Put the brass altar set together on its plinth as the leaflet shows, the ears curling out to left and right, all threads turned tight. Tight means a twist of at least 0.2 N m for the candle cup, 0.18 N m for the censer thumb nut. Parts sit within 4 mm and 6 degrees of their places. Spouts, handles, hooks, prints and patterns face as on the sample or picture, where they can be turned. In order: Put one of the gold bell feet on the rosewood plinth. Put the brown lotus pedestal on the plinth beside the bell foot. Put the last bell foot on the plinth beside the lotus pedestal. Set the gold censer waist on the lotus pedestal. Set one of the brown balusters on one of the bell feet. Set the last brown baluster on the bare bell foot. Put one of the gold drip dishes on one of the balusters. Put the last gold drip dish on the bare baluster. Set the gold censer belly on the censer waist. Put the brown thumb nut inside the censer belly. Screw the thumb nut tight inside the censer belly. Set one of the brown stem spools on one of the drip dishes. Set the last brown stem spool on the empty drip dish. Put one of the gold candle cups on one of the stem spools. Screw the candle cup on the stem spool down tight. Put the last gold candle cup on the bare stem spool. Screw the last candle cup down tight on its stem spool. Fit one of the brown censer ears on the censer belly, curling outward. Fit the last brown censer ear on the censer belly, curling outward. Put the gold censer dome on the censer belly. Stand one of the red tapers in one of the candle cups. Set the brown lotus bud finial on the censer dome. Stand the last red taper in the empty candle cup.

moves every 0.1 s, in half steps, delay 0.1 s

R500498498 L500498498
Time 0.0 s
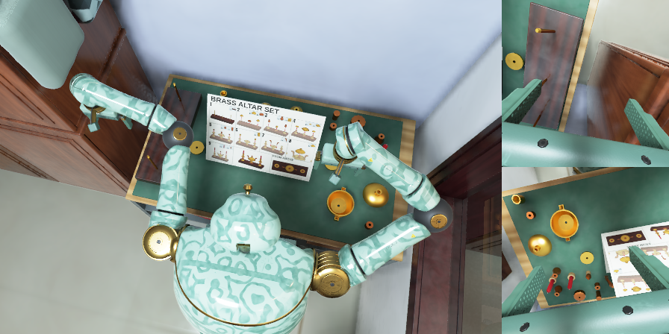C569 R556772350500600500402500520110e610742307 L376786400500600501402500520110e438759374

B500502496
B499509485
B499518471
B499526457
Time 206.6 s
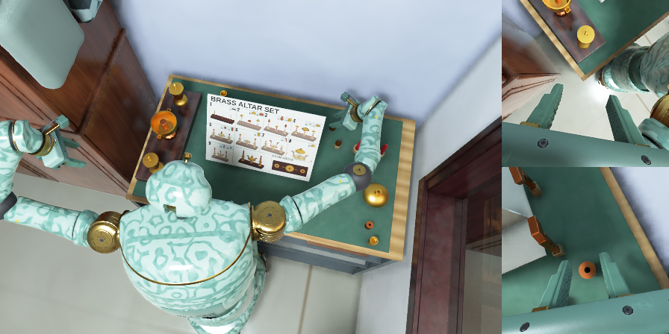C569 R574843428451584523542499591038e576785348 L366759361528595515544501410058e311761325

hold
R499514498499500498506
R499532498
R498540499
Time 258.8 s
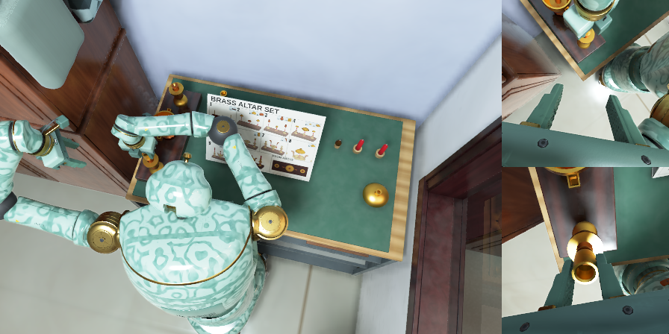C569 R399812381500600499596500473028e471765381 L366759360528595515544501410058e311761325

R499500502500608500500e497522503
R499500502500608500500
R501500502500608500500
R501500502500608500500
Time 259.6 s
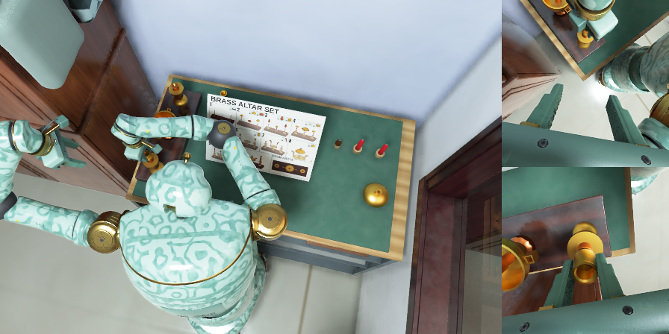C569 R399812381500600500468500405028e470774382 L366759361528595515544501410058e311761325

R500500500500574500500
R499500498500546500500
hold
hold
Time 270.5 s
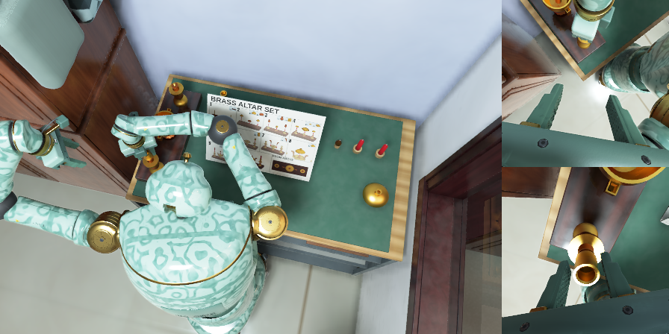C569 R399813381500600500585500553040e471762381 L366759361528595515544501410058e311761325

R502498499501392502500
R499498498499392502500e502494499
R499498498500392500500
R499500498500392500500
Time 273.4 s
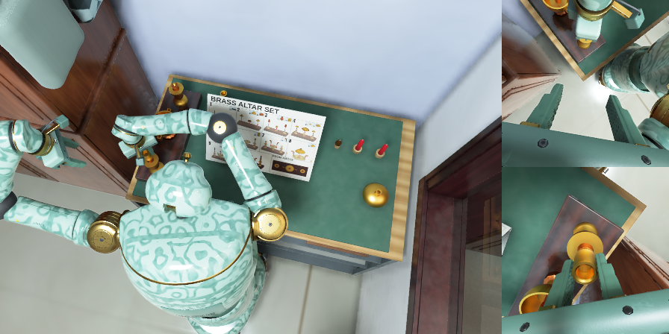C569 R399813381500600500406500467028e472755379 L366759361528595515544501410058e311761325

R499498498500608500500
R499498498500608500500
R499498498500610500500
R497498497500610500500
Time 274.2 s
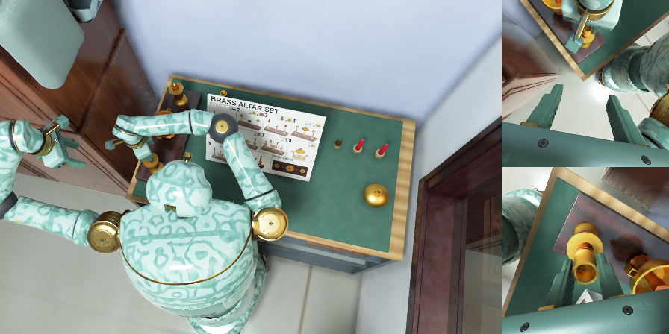C569 R400813381500600500463500593028e472759380 L366759361528595515544501410058e311762325

R496500499500608500500
R496500501500608500500
R496500501500610500500
R496500501500610500500e497518503
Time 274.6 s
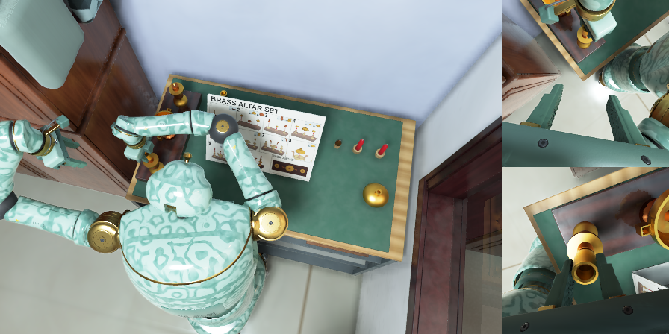C569 R400813381500600500542500591028e472760380 L366759360528595515544501410058e311761325

R496500501500608500500
R496500501500608500500
R497500503500610500500
R497500503500610500500
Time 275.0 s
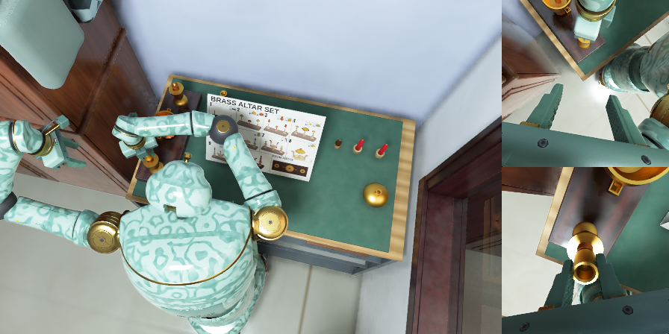C569 R399813381500600500598500521028e472764381 L366759360528595515544501410058e311761325

R497500503500610500500e497524503
R499500502500608500500
R499500502500608500500
R499500502500610500500
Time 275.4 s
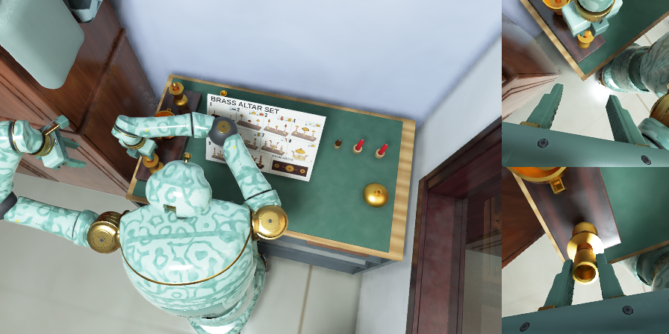C569 R399813381500600500582500443028e471769382 L366759360528595515544501410058e311761325

R499500502500610500500
R501500502500610500500
R501500502500608500500
R500500500500604500500e494528500
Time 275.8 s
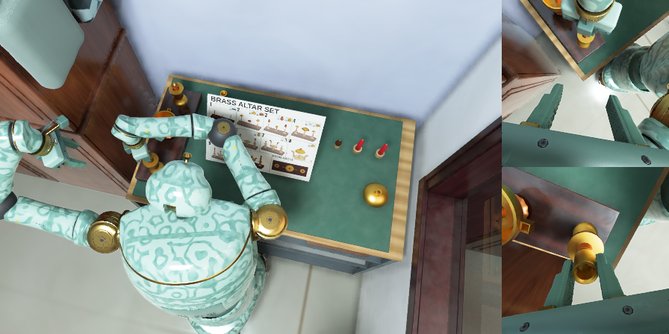C569 R399813381500600500514500401028e470772382 L366759361528595515544501410058e311761325

R500500500500596500500
R500500500500578500500
R500500500500560500500
R500500500500550500500
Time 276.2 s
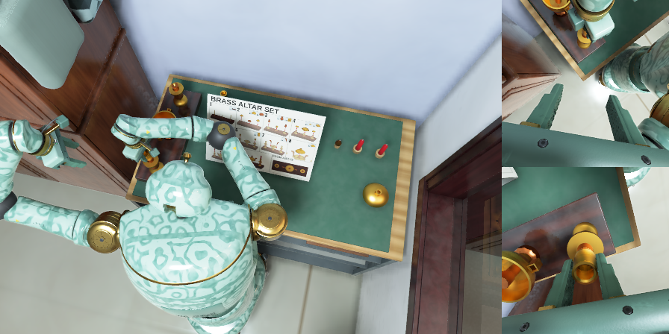C569 R399813381500600500456500410028e470776382 L366759361528595515544501410058e311761325

R499500498500546500500
R499500498500530500500
R499500498500484500500e507480502
hold
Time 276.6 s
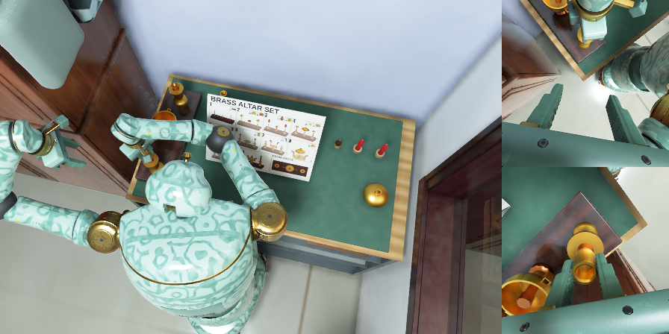C569 R399813381500600500432500427028e468779382 L366759361528595515544501410058e311761325

R500500500500488500500
hold
hold
R500500500500500500500
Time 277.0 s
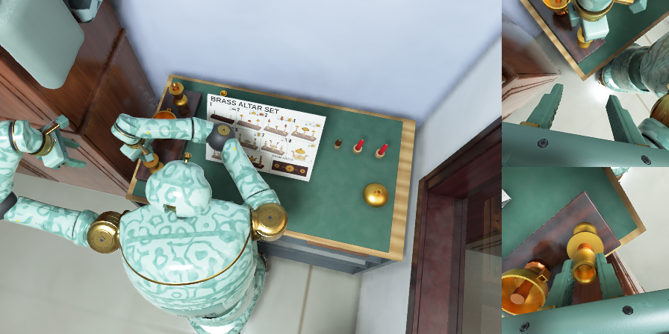C569 R399813381500600500439500421028e469778382 L366759360528595515544501410058e311761325

hold
hold
hold
R499500498500500500512
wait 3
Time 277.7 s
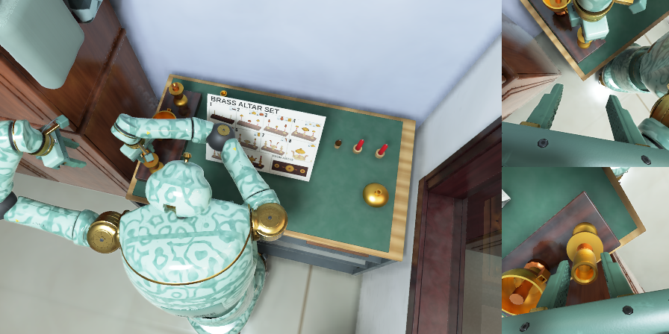C569 R399813381500600500439500421040e469778382 L366759361528595515544501410058e311761325

R502498499500490500500
R502498499500468500500
R502498499500444500500
R501498498500424500500
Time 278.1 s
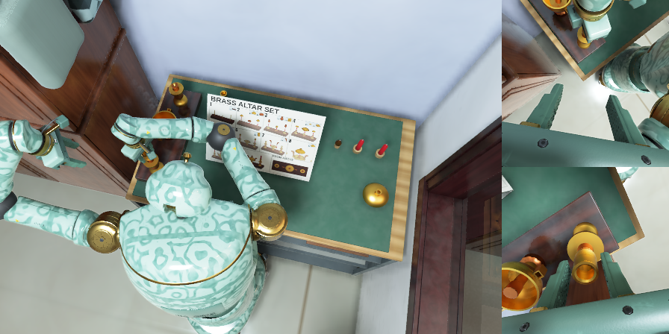C569 R399813381500600500458500409040e469776382 L366759361528595515544501410058e311761325

R501498498500410500500
R500498500500406500500
R502500499500406500500
R502500499500406500500
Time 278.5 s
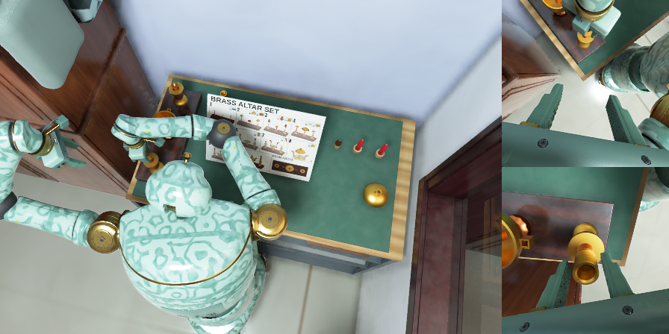C569 R399813381500600500526500403040e471772382 L366759361528595515544501410058e311761325

R502498499500408500500e506490500
R501498498500412500500
R501498498500428500500
R499498498500460500500
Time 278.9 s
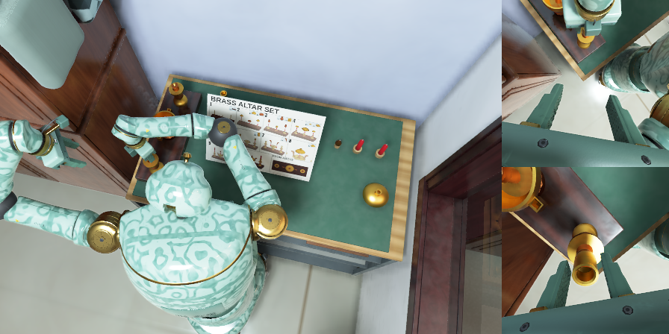C569 R400813381500600500578500437040e471769382 L366759361528595515544501410058e311761325

hold
hold
R502500499500500500483
hold
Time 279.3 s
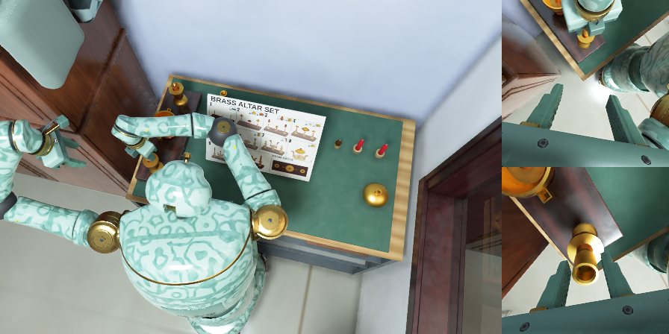C569 R400813381500600500581500442031e471769382 L366759361528595515544501410058e311761325

hold
hold
R502498499500502500500
R500498500500518500494
R502498499500500500500
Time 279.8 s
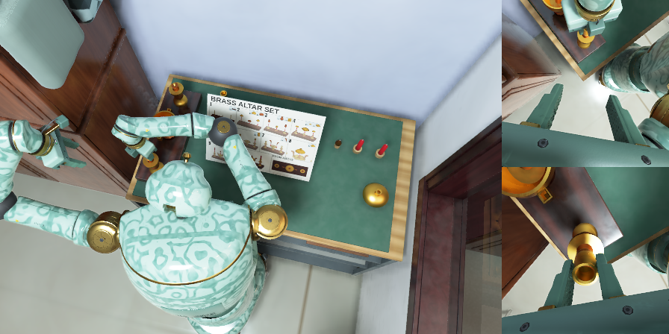C569 R399813381500600500581500441028e471769382 L366759361528595515544501410058e311761325

hold
hold
hold
hold
R502498499500520500500
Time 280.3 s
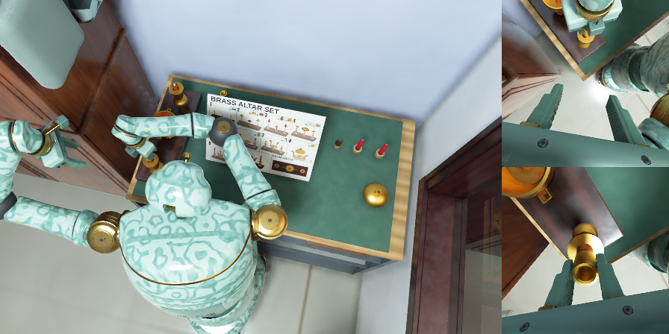C569 R399813381500600500581500442028e471769382 L366759361528595515544501410058e311761325

R502498499500540500500
R502498499500532500500
hold
hold
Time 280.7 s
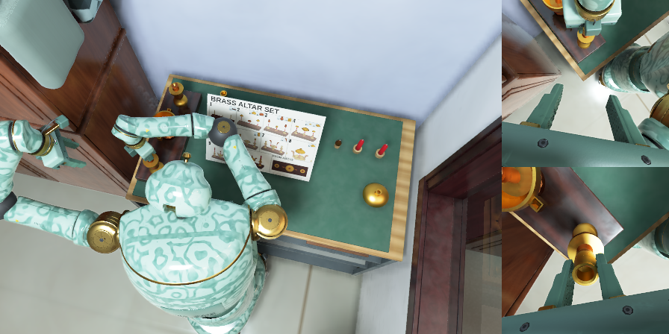C569 R399813381500600500569500428028e471769382 L366759361528595515544501410058e311761325

R502498499500502500519
hold
hold
R499500498
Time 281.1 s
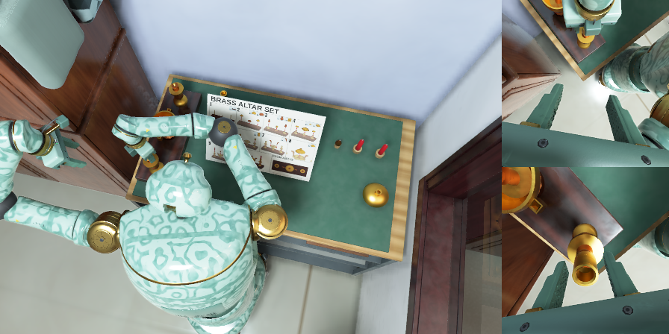C569 R400813381500600500569500427047e471769382 L366759361528595515544501410058e311761325

hold
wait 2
R499484498 L502506506500494500500
R502468499 L502516516499488498500
R508458500 L501526529499480496500
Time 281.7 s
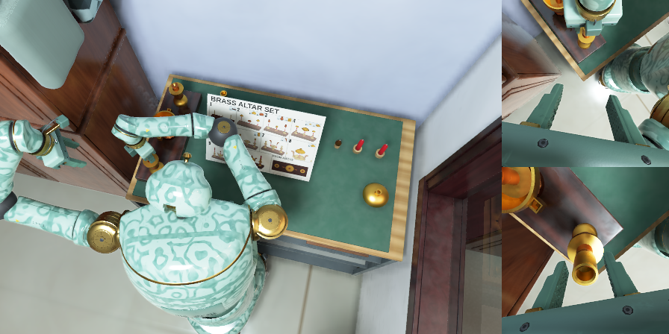C569 R400811381500600500569500427047e471767382 L366760362528595515547501412058e311762325

R521458501 L502536539501470498500
R548468500 L505542544503466497500
R575480501 L508546547503464497500
R594490503 L508548547503462497500
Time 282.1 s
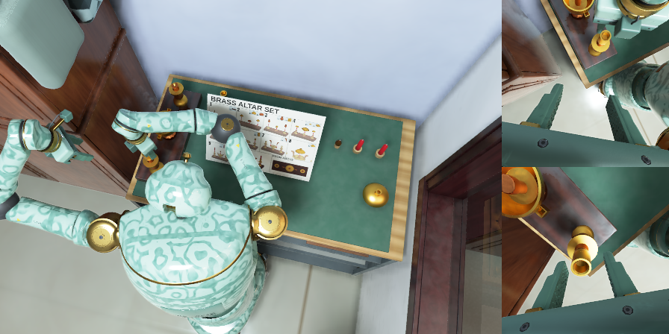C569 R407803381500600500569500427047e480763385 L367769370526594522565500424058e310767327

R601496501 L506548548505462497500
R603500498498500501500e597518522 L506548546505462497500
R605502498 L506548546505462497500
R605504498 L506550548506464498500
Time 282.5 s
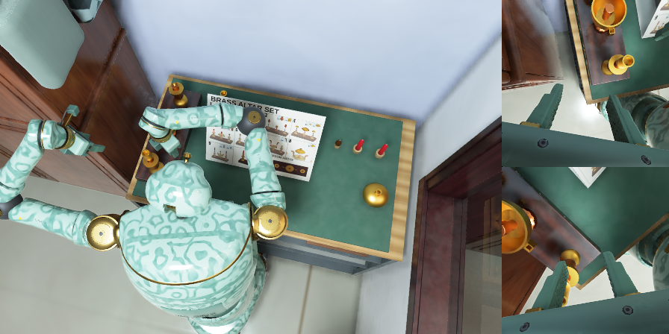C569 R428802382499600500569501427047e502766390 L368780381521593532584500445058e310771328

R604504494 L506550548506464498500
R603504492 L506550548506462498500
R601504492 L506548548506462498500
R593504492499500498500 L506544546506466498500
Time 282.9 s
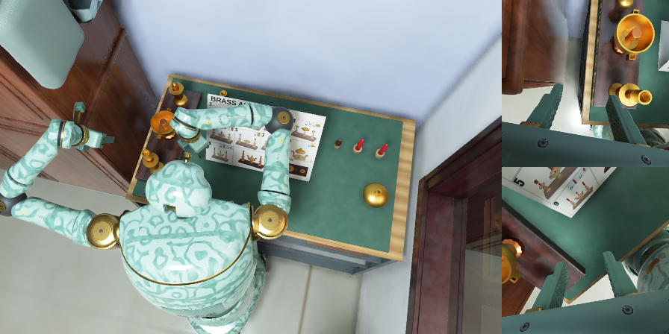C569 R448803381499600500569501427047e518768389 L369790391513591539594500467058e311774331

R580504492 L502540541506470498500
R560502493 L502528531504476499500
R540500494 L501518520502484501500
R520500497 L501508510
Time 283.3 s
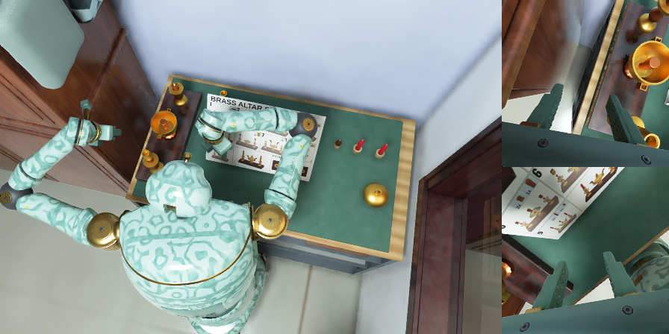C569 R465804380499600500569501427047e535769385 L370798400505590544599500489058e313776337

L499502502500498500500
hold
hold
R499498498 L501496498
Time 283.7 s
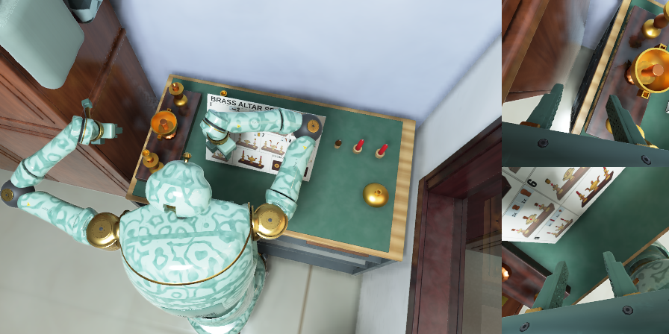C569 R467804380500600500569500427047e537769384 L370800401503590544600500493058e313777338

R499486498502500499500e498480494 L501486496e501492498
R501470496e502456485 L501468496502500499500e503482497
R501460496e505442478 L501458496e506476498
R501462498e505444478 L501462498e508474498
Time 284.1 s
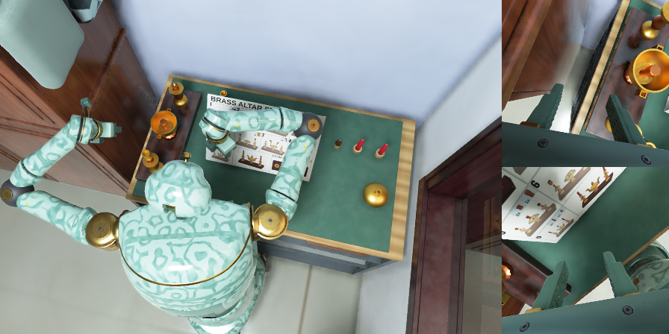C569 R467801379500600501569500427047e537764382 L370796401504589545600500492058e314775338

R501474502e504456483 L499474502e507476496
Re502478491 L499492502e504494499
R501500502
hold
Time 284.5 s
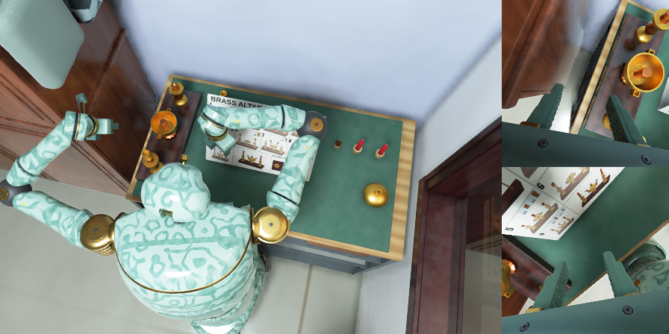C569 R467795379500600501569500427047e538755378 L370791401504589545600500493058e315771337

hold
hold
B500499499
L500500500498500501500 B501495489
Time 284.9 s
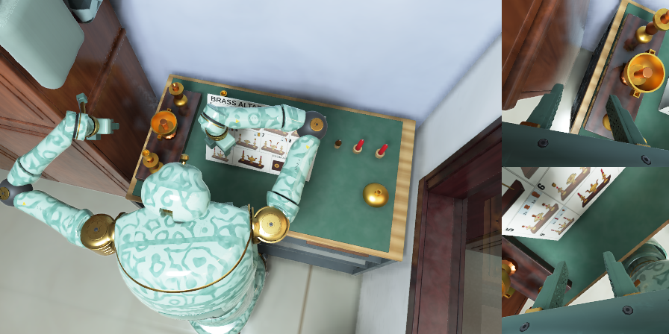C569 R467795380500600501569501427047e539755378 L370791401504589545600500493058e315771337

B502488473
B502480456
B502474444
B503471437
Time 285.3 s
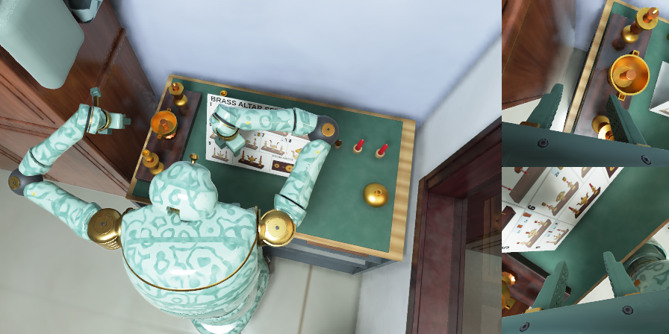C569 R479795379500600501563500422047e550755372 L384791408507590544599500485058e324771348

B503471436
B502473441
B502478451
B502485466
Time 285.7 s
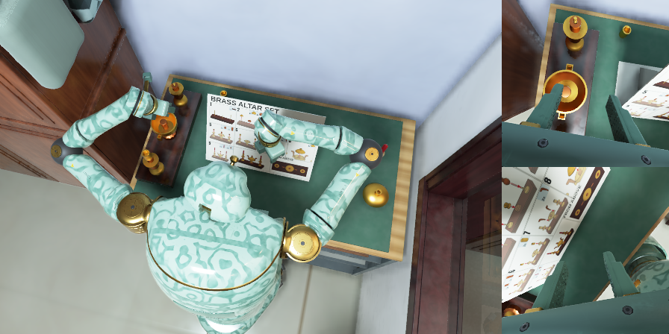C569 R510796372500600501547501412047e579755352 L422791418515590542594500467058e352771371

R494498499499500498500 B501493484
hold
hold
hold
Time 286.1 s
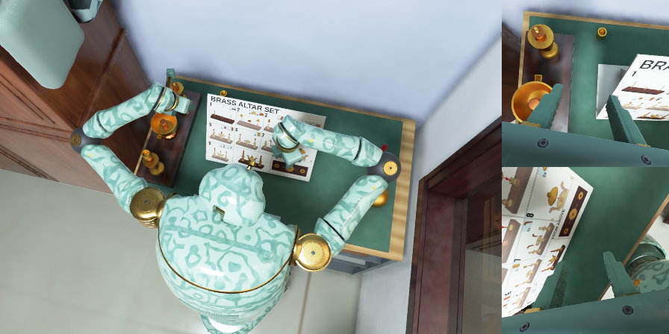C569 R519795368500600500542500409047e587755345 L434791420517590541592500461058e362771377

L503498498
hold
hold
L500504512500504500500
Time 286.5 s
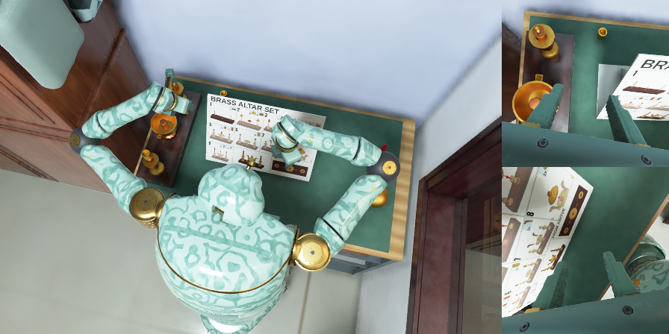C569 R520795369500600500542500409047e587755345 L435791420517590541592500461058e362771378

L504512528498508501500
L509522547498512501500
L513530563498516501500
L514536577497518502500
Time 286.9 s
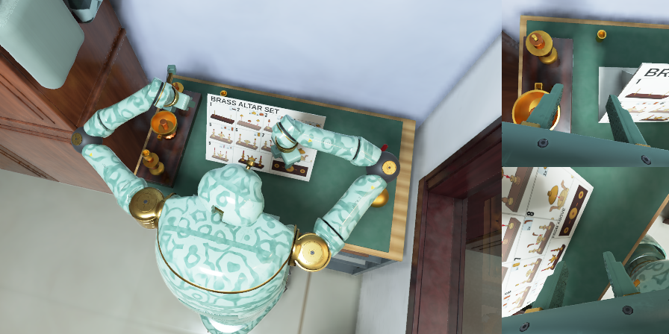C569 R520795368500600500542500409047e587755345 L435794426519590539590500456058e364772379

L519542583497520502500
L522548581497524502500
L525552579497524502500
L532560570498524504500
